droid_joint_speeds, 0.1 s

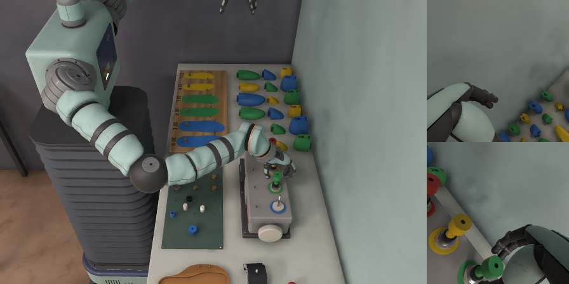R joints 54 51 -52 82 69 -67 54, 594 -255 1015, -1 -1 -100, 99 12 -1, 41, tips 12 12 104, 20 65 105, 5 66 105. L joints 112 66 -75 106 118 -100 97, 471 143 1347, 0 0 -100, -100 0 0, 81, tips 13 10 103, 18 -89 104, 3 -90 105. Torso joints 380. Base. Camera 411 -997 1873, -1 72 -70, 100 1 0

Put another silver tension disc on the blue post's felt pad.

[0.01, -0.05, 0.17, -0.56, 1.44, 0.28, -2.76, 0.49, 0.000, 0.000, 0.000, 0.000, 0.000, 0.000, 0.000, 0.000, 0.000, 0.00, 0.00, 0.00, 0.00, 0.00, 0.00, 0.00, 0.00, 0.000, 0.000, 0.000, 0.000, 0.000, 0.000, 0.000, 0.000, 0.000, 0.000, 0.000, 0.000, 0.00]
